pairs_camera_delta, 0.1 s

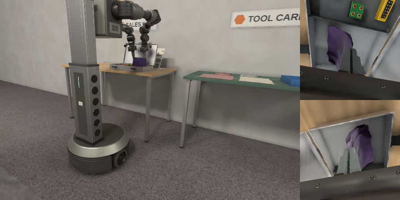R -65 -473 1802, -4 89 45, -46 38 -80, 2. L -190 -496 1864, 11 92 38, 46 -39 80, 2. Base. Camera 1007, 4 -96 -28

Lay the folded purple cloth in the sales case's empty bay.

R: position x=+13 y=+15 z=+34 rotation rx=+2.2 ry=+0.9 rz=-0.9 grip=-2 | L: position x=+14 y=+15 z=+34 rotation rx=+2.0 ry=+0.3 rz=-0.8 grip=-2 | base forward=+0 left=+0 turn_left=+0.0
